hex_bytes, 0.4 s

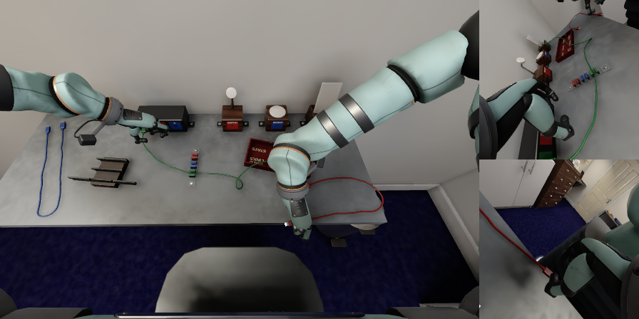R 142 484 98, 6 100 2, 19 0 -98, 16, tips 14 19 90, 14 60 92, 6 37 62. L -243 429 315, 0 100 -1, -94 0 -35, 21, tips 13 -16 90, 14 -62 91, 5 -36 62. Base. Head 0 50. Camera 511, 0 86 50, 100 0 0

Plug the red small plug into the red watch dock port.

8267F88E37CC8047EDCB7800800800800800800800800800800800800800800800BE0800800800800800800800800800800800800800800
